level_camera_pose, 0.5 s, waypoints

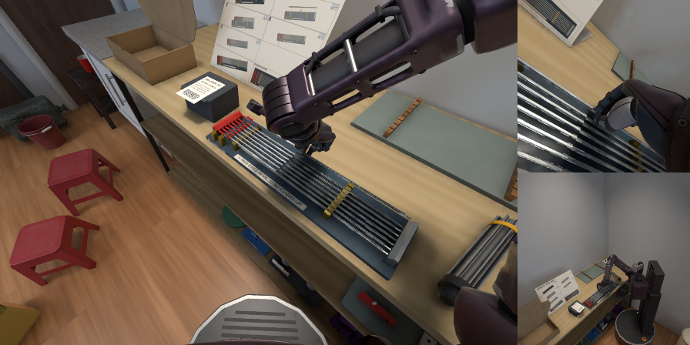R 104 349 331, 1 100 3, 75 -3 67, 1, tips 13 31 104, 20 44 105, 6 46 105, -8 34 53, -18 33 48. Base. Head 2 52. Camera 1147, 0 79 62, 100 0 0
R526587333501600503575497567001t500500500i500500500m500500500r500500500l500500500 B500500500 E500500

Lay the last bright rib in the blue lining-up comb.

R526589333502600502575497566000t500502499i500498500m500499499l500500501
